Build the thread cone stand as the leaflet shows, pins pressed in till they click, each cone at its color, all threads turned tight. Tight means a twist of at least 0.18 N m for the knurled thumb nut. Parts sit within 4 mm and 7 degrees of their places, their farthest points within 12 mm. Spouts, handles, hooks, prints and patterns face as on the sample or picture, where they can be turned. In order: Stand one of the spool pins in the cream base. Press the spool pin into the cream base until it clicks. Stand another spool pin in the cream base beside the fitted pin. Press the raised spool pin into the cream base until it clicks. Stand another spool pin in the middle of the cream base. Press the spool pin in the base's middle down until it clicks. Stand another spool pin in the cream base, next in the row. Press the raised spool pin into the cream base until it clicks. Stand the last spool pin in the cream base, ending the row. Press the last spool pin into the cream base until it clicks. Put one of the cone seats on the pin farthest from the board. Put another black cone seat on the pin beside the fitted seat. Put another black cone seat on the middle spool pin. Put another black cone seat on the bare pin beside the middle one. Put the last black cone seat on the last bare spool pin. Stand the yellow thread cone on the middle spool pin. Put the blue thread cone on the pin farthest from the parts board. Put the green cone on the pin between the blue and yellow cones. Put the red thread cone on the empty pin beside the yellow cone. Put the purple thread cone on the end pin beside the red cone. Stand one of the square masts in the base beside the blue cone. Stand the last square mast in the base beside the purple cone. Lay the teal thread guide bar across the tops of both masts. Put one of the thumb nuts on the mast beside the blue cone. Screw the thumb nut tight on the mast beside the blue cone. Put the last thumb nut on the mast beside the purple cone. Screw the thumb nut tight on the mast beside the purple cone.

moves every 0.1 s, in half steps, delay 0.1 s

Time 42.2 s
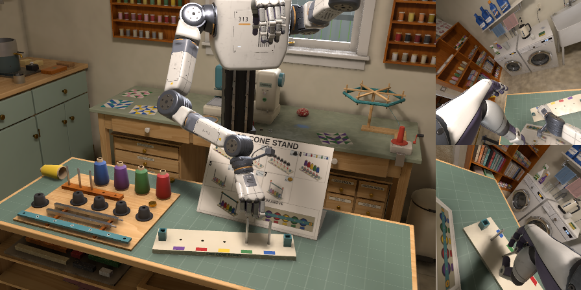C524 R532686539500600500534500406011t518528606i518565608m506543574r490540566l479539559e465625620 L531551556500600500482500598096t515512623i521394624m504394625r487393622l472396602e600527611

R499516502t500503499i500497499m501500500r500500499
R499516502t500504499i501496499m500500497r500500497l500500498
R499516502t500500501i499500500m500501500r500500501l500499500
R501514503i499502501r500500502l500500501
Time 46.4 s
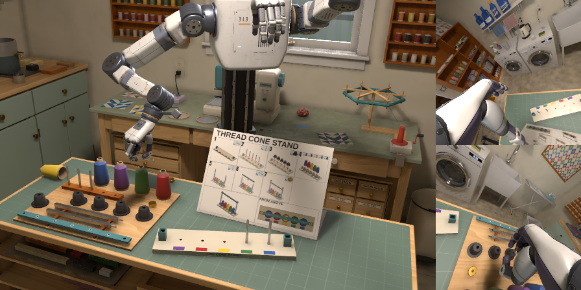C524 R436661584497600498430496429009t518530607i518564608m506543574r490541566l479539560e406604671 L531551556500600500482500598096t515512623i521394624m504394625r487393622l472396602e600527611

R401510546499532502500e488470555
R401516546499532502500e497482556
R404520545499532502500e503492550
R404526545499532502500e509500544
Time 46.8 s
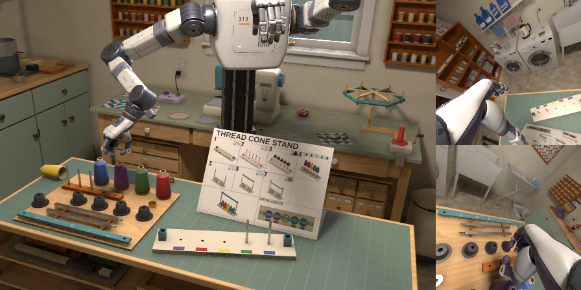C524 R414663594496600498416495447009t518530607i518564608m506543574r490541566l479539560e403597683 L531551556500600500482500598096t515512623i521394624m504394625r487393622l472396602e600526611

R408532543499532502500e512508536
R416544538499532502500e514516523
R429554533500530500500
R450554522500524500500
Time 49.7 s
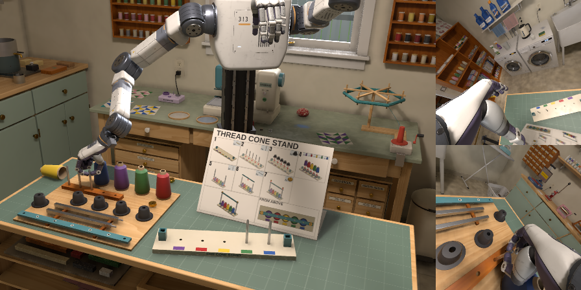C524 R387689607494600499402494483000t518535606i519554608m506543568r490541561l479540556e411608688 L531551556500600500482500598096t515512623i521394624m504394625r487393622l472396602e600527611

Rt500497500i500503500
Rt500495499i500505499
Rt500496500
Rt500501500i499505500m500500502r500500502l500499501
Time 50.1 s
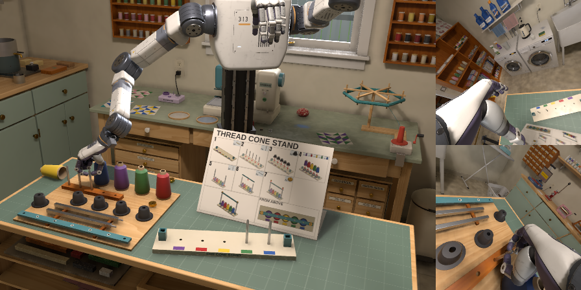C524 R387689607494600499402494483003t518532606i519557608m506543570r490540563l479540557e411608688 L531551556500600500482500598096t515512623i521394624m504394625r487393622l472396602e600527611

Rt500502500i499503500m500500503l500500501
Rm500500503r500500502l500500502
Rr500500502
Rm500500501
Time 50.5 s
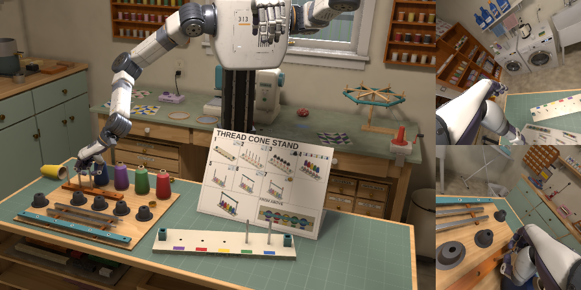C524 R387689607494600499402494483005t518533606i518562608m506543573r490540565l478540559e411608688 L531551556500600500482500598096t515512623i521394624m504394625r487393622l472396602e600527611

R501500503
R500500504t500505500i500495500
hold
Ri501495500
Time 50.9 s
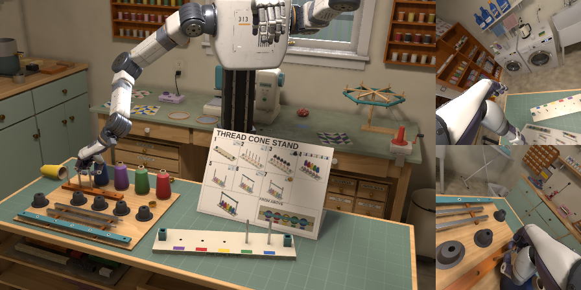C524 R387689607494600499402494483001t518535606i518559608m506543574r490540566l478540559e411608688 L531551556500600500482500598096t515512623i521394624m504394625r487393622l472396602e600527611

Ri501495500
Rt500498499i500499499
Rt500500498i500498498m500500498r500500498l501500498
Rm500500497r500500497
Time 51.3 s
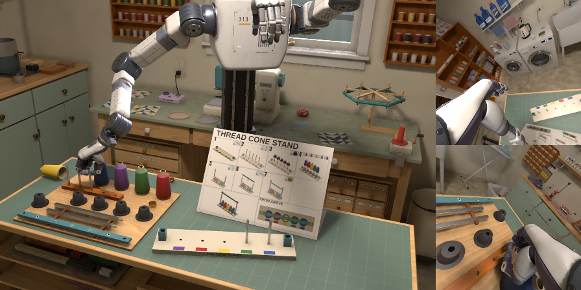C524 R387689607494600499402494483000t517535606i519556608m506543574r490540566l478540559e411608688 L531551556500600500482500598096t515512623i521394624m504394625r487393622l472396602e600527611

Rt501503499i501497499m500500497r500500497l501500497
Rm500500497r500500497
Rm500500497r500500497l500500498
Rt500503499i500497499m500500497r500500497l500500498
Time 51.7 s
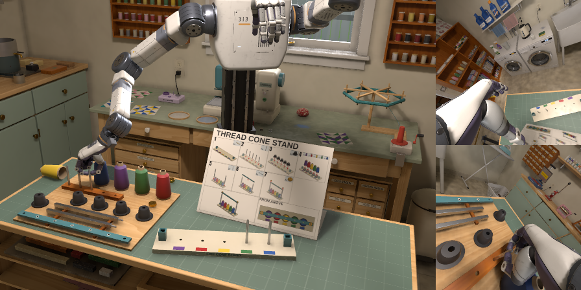C524 R387689608494600499402494483000t518536605i519555607m506543570r490540562l479540556e411608688 L531551556500600500482500598096t515512623i521394624m504394625r487393622l472396602e600527611

Rm500500497r500500497l500501498
Rt500504499m500500497r500501498l500501498
Rm500501498r500501498l500501498
hold
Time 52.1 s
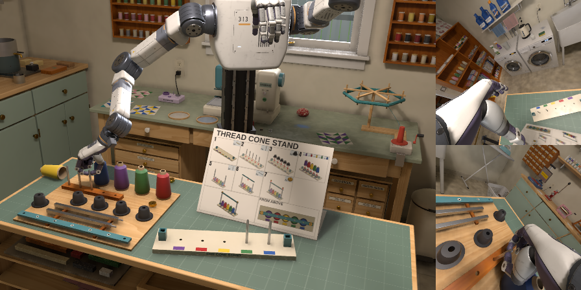C524 R387689607494600499402494483000t517536606i519555608m507543566r490541559l478541553e411608688 L531551556500600500482500598096t515512623i521394624m504394625r487393622l472396602e600527611

hold
R500480500m500500499r500502499
R503462499
R512454493500492500500
R524454485500484500500e480470501
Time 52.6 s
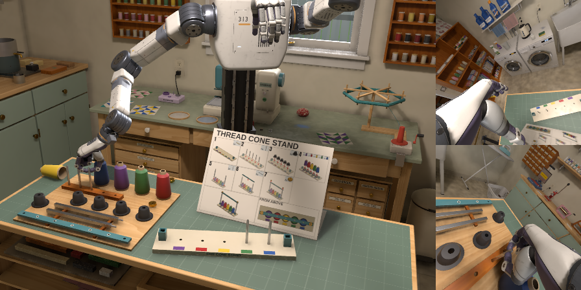C524 R387685607494600499402494483000t517537606i519555608m507544564r490542557l478541552e410606689 L531551556500600500482500598096t515512623i521394624m504394625r487393622l472396602e600527611

R552460467500476500500e482476488
R578468453501470498500
R591474445500468500500
R595480442500468500500
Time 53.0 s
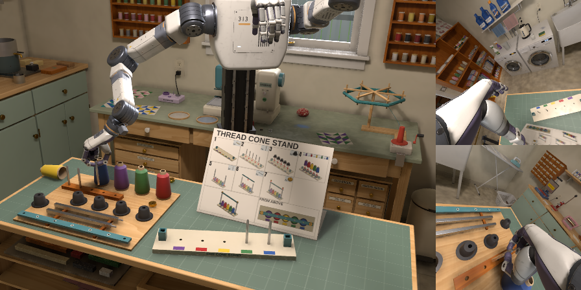C524 R398677601494600498406494467000t517537606i519555608m507544564r490543557l478541552e407602687 L531551556500600500482500598096t515512623i521394624m504394625r487393622l472396602e600527611

R597482442500470500500e501516451
R595486442500472500500
R595488442501472498500
R595490442499472497500
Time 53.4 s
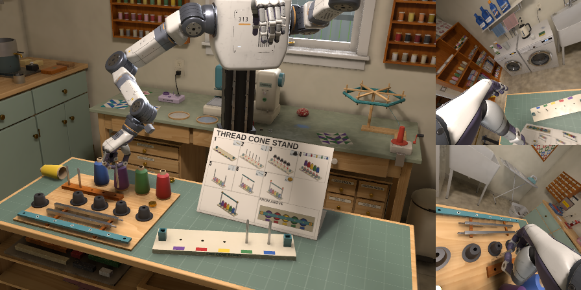C524 R418673588494600497416493446000t517537606i519555608m507544564r490543557l478541552e408606677 L531551556500600500482500598096t515512623i521394624m504394625r487393622l472396602e600527611

R597492442498472499500
R596494443500472500500
R595496442500472500500
R595498442499472497500e540532442
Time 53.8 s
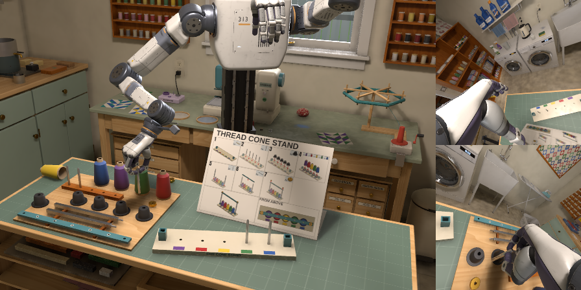C524 R439671575495600496429494430000t517537606i519555608m507544564r490543557l478541552e415615665 L531551556500600500482500598096t515512623i521394624m504394625r487393622l472396602e600527611

R597498442499472497500e544528440
R597500442500472500500e548528441
R595502442500472500500
R597504442498472499500
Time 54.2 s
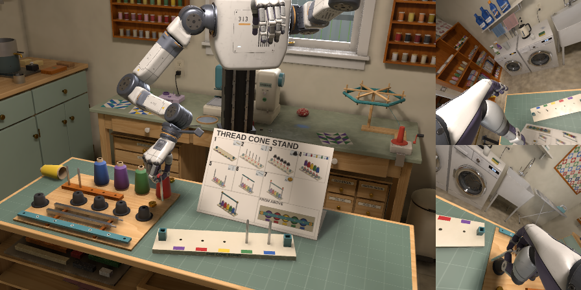C524 R460671562496600495445494417000t517537606i519555608m507544564r490543557l478541552e424621652 L531551556500600500482500598096t515512623i521394624m504394625r487393622l472396602e600527611

R597506442498472499500
R596508443500472500500
R594510444500472500500
R595516442498470499500
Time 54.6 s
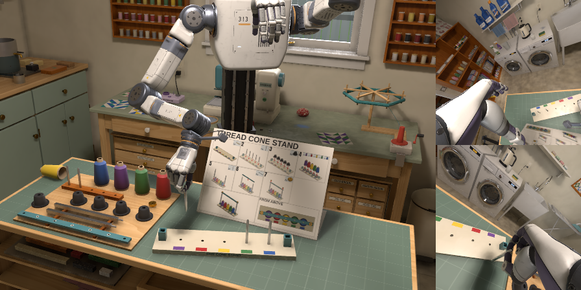C524 R481672550497600495464494407000t517537606i519555608m507544564r490543557l478541552e437626640 L531551556500600500482500598096t515512623i521394624m504394625r487393622l472396602e600527611

R591522445498470499500
R590528446499470497500e557494449
R570534458498472499500
R554538468498476499500
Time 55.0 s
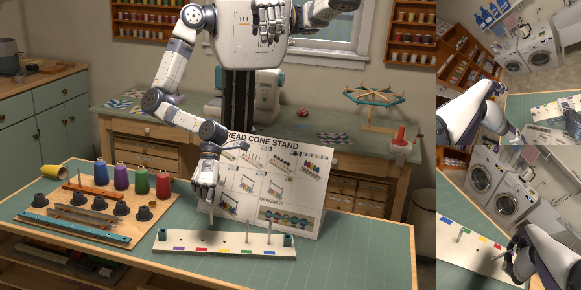C524 R501677537499600494485494401000t517537606i519555608m507544564r490543557l478541552e450627628 L531551556500600500482500598096t515512623i521394624m504394625r487393622l472396602e600527611

R530536484500484500500
R513530492500490500500
R504518498
hold
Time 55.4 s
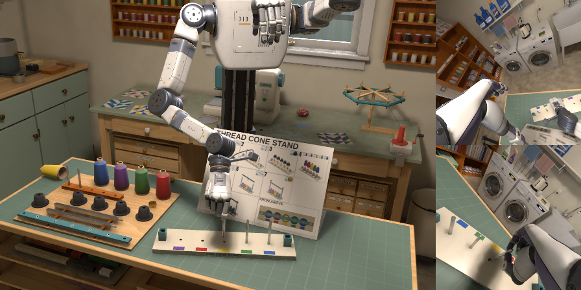C524 R509684532499600494499494400000t517537606i519555608m507544564r490543557l478541552e457626624 L531551556500600500482500598096t515512623i521394624m504394625r487393622l472396602e600527611

R499500502499500497500
hold
R500500500500500500500
hold
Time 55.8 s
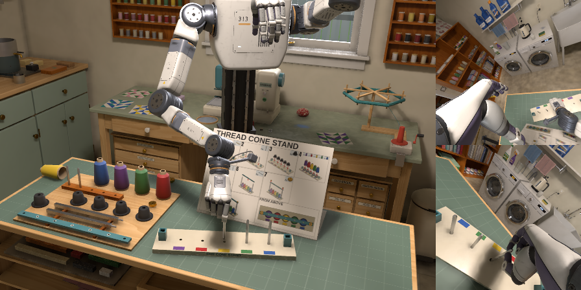C524 R509685532501600494499494400000t517537606i519555608m507544564r490543557l478541552e456626624 L531551556500600500482500598096t515512623i521394624m504394625r487393622l472396602e600527611

hold
hold
R500502500t502503498
R501504498
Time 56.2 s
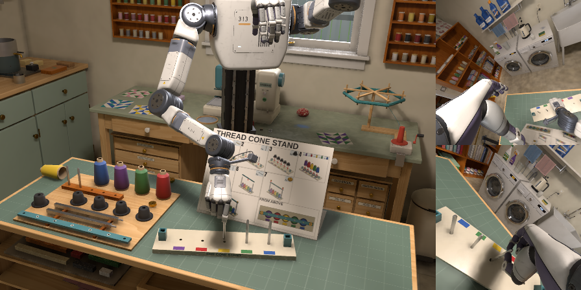C524 R509685532500600494499494400000t517537606i519555608m507544564r490543557l478541552e457626624 L531551556500600500482500598096t515512623i521394624m504394625r487393622l472396602e600527611

R501506498
R502506497
R501506498
R501506498
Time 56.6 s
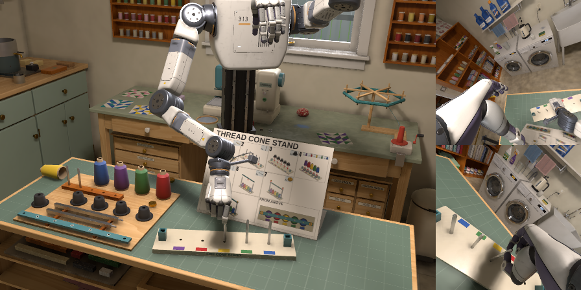C524 R509686532500600494499494400000t519536606i519555608m507544564r490543557l478541552e457626624 L531551556500600500482500598096t515512623i521394624m504394625r487393622l472396602e600527611

R500508500
R500508500
R499506502
hold
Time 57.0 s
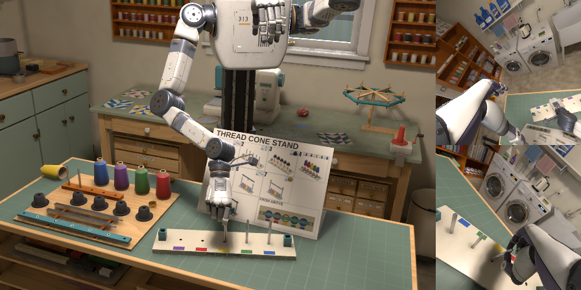C524 R509687532500600494499494400000t519536605i519555608m507544564r490543557l478541552e458626624 L531551556500600500482500598096t515512623i521394624m504394625r487393622l472396602e600527611

hold
hold
R498498499
R500490500
R500490500
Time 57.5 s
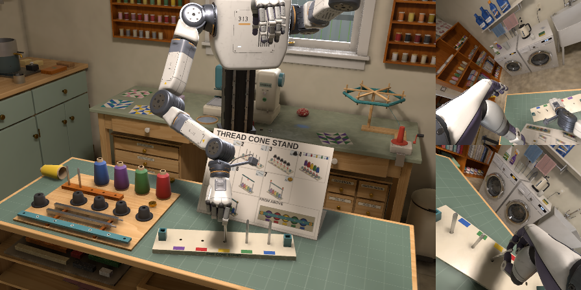C524 R509687532500600494499494400000t519536605i519555607m507544564r490543557l478541552e458626624 L531551556500600500482500598096t515512623i521394624m504394625r487393622l472396602e600527611

hold
hold
hold
R500500500
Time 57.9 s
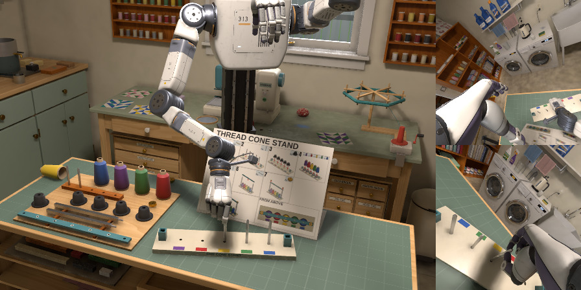C524 R509686532500600494499494400000t519536605i519555608m507544564r490543557l478541552e458626624 L531551556500600500482500598096t515512623i521394624m504394625r487393622l472396602e600527611

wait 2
R497502501
R496502500
R496504500t500503499
R498506499
R500508500
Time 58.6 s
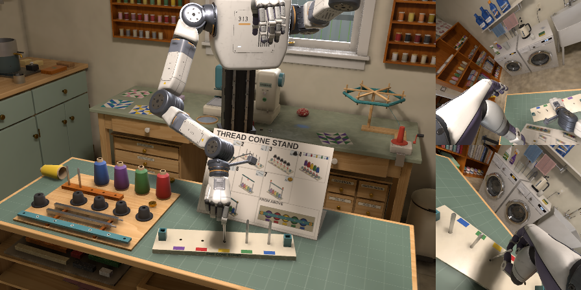C524 R508687532500600494499494400000t519536606i519555608m507544564r490543557l478541552e457626624 L531551556500600500482500598096t515512623i521394624m504394625r487393622l472396602e600527611

R502508501
hold
R499506502
hold
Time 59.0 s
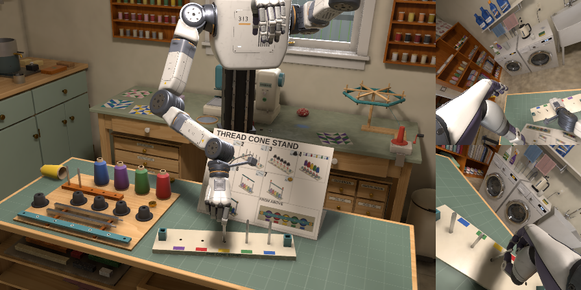C524 R509688532500600494499494400000t518536605i519555607m507544564r490543557l478541552e458626624 L531551556500600500482500598096t515512623i521394624m504394625r487393622l472396602e600526611

hold
R498498499
R498492499
R500492500
hold
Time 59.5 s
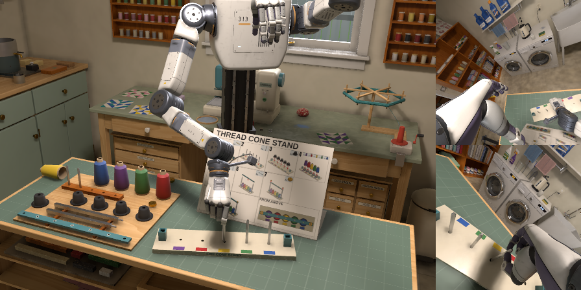C524 R508687532500600494499494400000t518536606i519555608m507544564r490543557l478541552e457626624 L531551556500600500482500598096t515512623i521394624m504394625r487393622l472396602e600527611

hold
hold
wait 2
R501500498
R503500499
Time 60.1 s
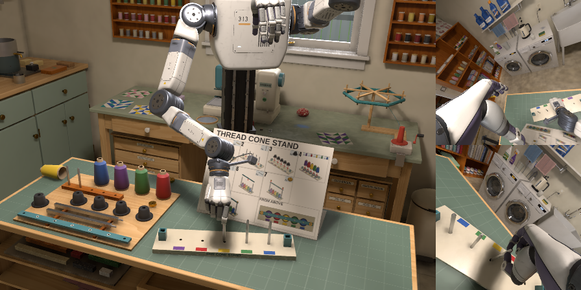C524 R508686532500600494499494400000t518536606i519555608m507544564r490543557l478541552e457626624 L531551556500600500482500598096t515512623i521394624m504394625r487393622l472396602e600527611

R503502499
R500506500
R500508500
R500508500
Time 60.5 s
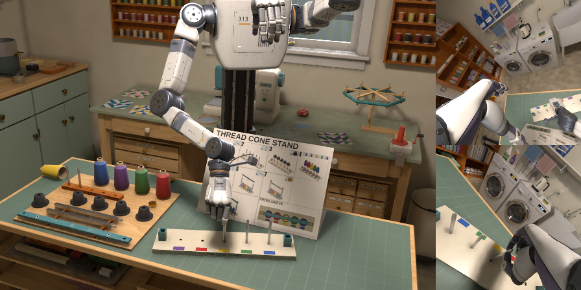C524 R509687532500600494499494400000t518536606i519555608m507544564r490543557l478541552e458626624 L531551556500600500482500598096t515512623i521394624m504394625r487393622l472396602e600527611

R500506500
hold
hold
R501502503t500504499i501495498
R501504506t500506498i501494497m500501500
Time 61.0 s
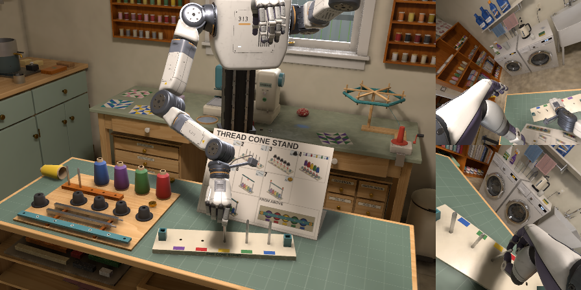C524 R509688532500600494499494400000t518536606i519555608m507544564r490543557l478541552e458626624 L531551556500600500482500598096t515512623i521394624m504394625r487393622l472396602e600527611

R501506506i501494496m500501499r499500499l500501499
R501506503t500507497i501493496
R499508502
Rt500505498i501495498
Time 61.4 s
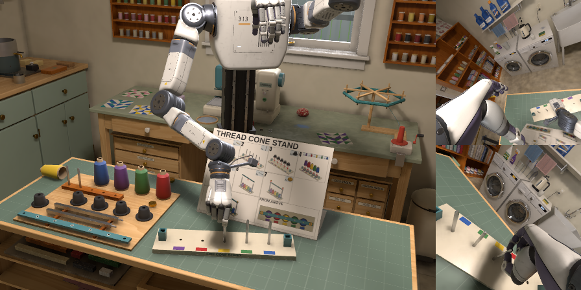C524 R509689532500600494499494400000t518536606i519555607m507545563r490543556l478542551e458627625 L531551556500600500482500598096t515512623i521394624m504394625r487393622l472396602e600527611

R498502499t500502499i500498499
R499498497t500499500i500501500
Rt500497500i499503500
Rt500495500i499505500
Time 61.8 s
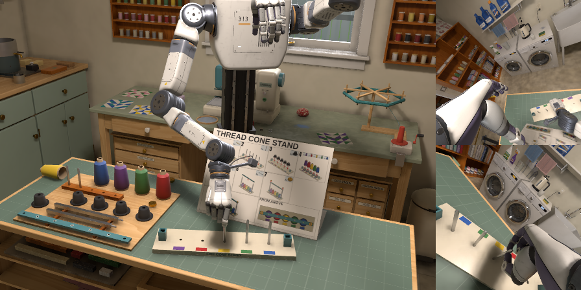C524 R509689533500600494499494400000t517536606i519555608m507545563r490543556l478542551e458627625 L531551556500600500482500598096t515512623i521394624m504394625r487393622l472396602e600527611

Rt500491500i499510500m500499505r500500503l500499501
R502496501t500495501i499508500m500500506r500499504l501497503
R502488501502500501500m500500506r501497505l501498506
R505480503504500500500i500501500m500500505r500498505
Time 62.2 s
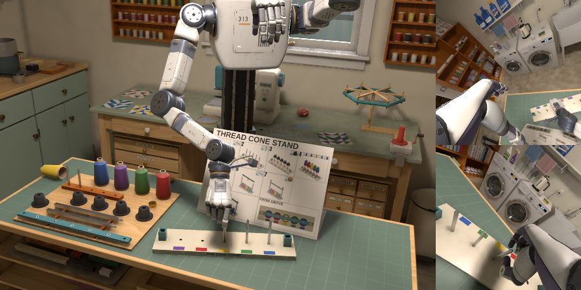C524 R509689532500600494499494400011t517528606i518565608m507544567r490542559l478540553e458627625 L531551556500600500482500598096t515512623i521394624m504394625r487393622l472396602e600527611

R518484512506500499500m500499505r500499505
R532494521507500500500r500501503l500500502
R535500523r500500502e514502497
R531498518504500500500l500500501
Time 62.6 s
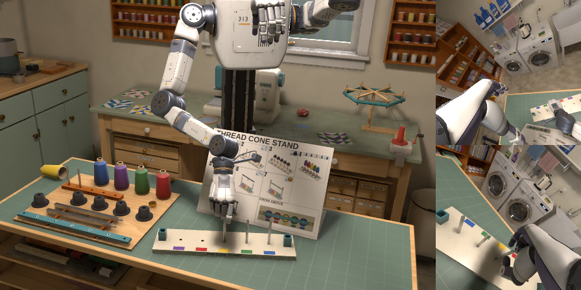C524 R513686535500600498499498400011t517528607i518566608m507544574r490540565l478539558e459627624 L531551556500600500482500598096t515512623i521394624m504394625r487393622l472396602e600527611

R517500511l501500501
R507500504
hold
hold
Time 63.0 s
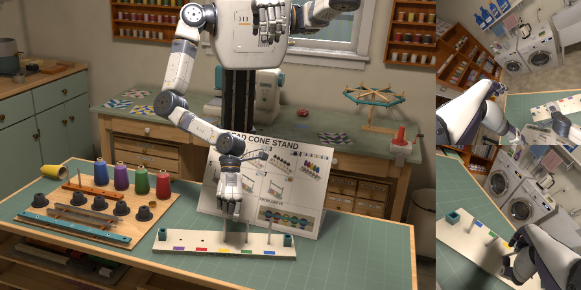C524 R517686538500600500499500400011t517528607i518566608m507544574r490540566l479539559e461627624 L531551556500600500482500598096t515512623i521394624m504394625r487393622l472396602e600527611

R499508502t500502499i500498500
R499514502t500504498i500496499m500500498r500500498l500500499
R499516502t500502499i500499499m499500500r500501500l500499500
R500514500t500503499i500497499m500500499r500500499l500500499
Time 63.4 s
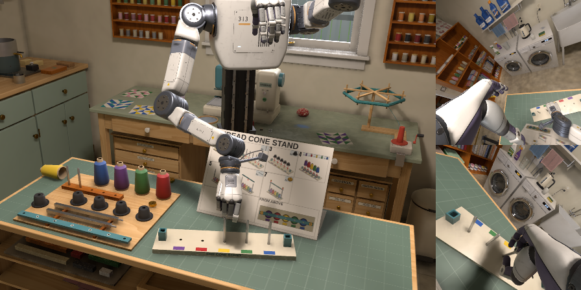C524 R517687538500600500499500400009t517530606i518564607m507544573r490540565l479539559e461627624 L531551556500600500482500598096t515512623i521394624m504394625r487393622l472396602e600527611

R499514502t500499501i500501501m500500501r500500501l500500501
R499514502m500500501
R499514502
R500520504r500500501
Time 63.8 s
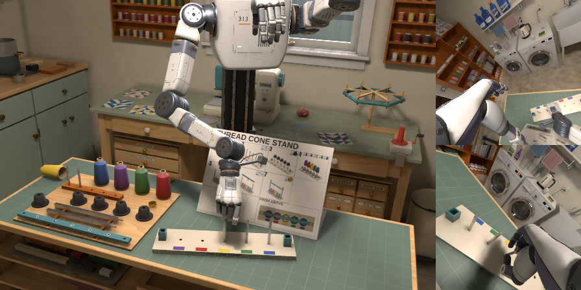C524 R517689538500600499499499400008t517531606i518564608m506543574r490540565l479539559e462628624 L531551556500600500482500598096t515512623i521394624m504394625r487393622l472396602e600526611

R500522504
R498524503
R498526503
R498530506
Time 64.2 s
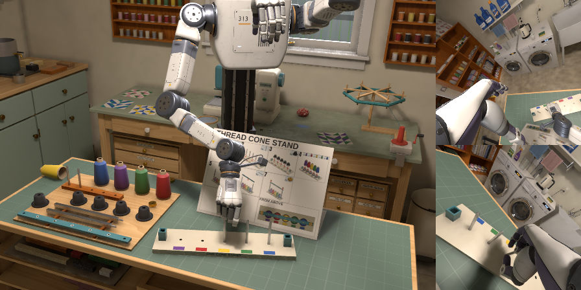C524 R517691538499600498500498400008t517530606i518564608m506543574r490540566l479539560e463628625 L531550556500600500482500598096t515512623i521394624m504394625r487393622l472396602e600526611

R498532506
R496532507507500497500
hold
hold
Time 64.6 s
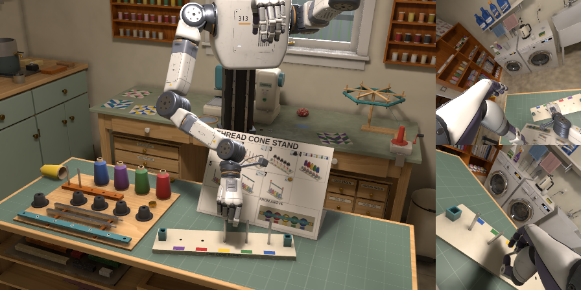C524 R517691538499600497500497400008t517530606i518564608m506543574r490540566l479539560e463628625 L531550557500600500482500598096t515512623i521394624m504394625r487393622l472396602e600527611

Rr500501501
hold
R497528505
R496512502
R497494501
R494468498505506496500
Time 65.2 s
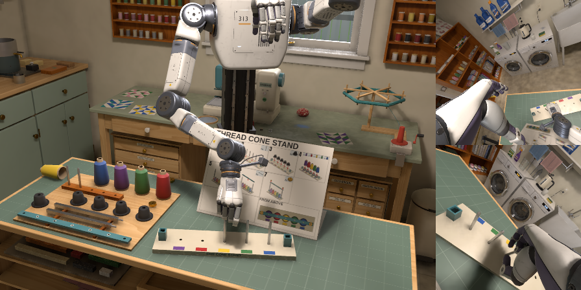C524 R517691538499600498500498400009t517530606i518564608m506543574r490541567l479539560e463628625 L531551556500600500482500598096t515512623i521394624m504394625r487393622l472396602e600527611

R486444503502510497500r500499500
R461436520501518498500
R431442536500526500500e440500526
R414456544499528502500r500500499e432500535
